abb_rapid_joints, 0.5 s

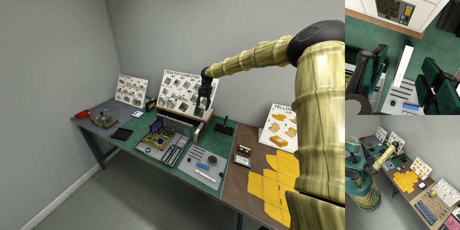R joints 130 29 22 78 -40 -62 54, 878 -368 251, 1 0 -100, -63 -78 -1, 55. Torso joints 721. Base. Head -10 35. Camera 137 -17 727, 81 -14 -58, -17 -98 0
MoveAbsJ [130.1,28.5,22.2,78.3,-40.5,-61.8,54.1], vmax, fine, tool0;
g_MoveTo 54.8;
Set_torso [721.4];
Set_base [0.0,0.0,0.0];
Set_head [-10.0,35.1];

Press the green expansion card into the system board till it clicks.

MoveAbsJ [131.0,37.1,18.6,75.3,-43.4,-63.7,45.2], vmax, fine, tool0;
Set_head [-9.9,35.0];
